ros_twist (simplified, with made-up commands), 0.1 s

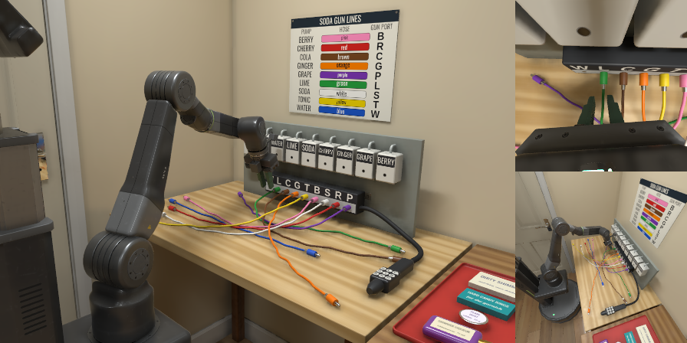R 691 120 97, 37 4 -93, 13 -99 0, 22. Base. Camera -368 -861 501, 70 68 -24, 70 -72 1

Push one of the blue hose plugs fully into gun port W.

twist: {linear: {x: -0.091, y: 0.112, z: 0.012}, angular: {x: -0.06, y: -0.03, z: 0.66}}
gripper: {position: 0.022}
cmd_vel: {linear: {x: 0.000, y: 0.000}, angular: {z: 0.00}}
